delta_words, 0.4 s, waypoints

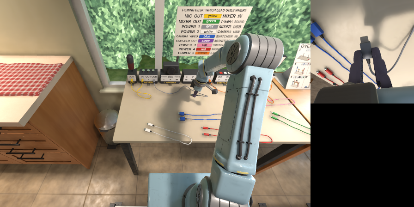R 239 582 581, -8 100 2, 39 1 92, 16. Base. Head 0 49. Camera 1469, 0 75 66, 100 0 0

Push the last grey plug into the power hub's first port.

R left 11 down 6 away 65 tipaway 3 cw 37 tipleft 3 close 16 E499500
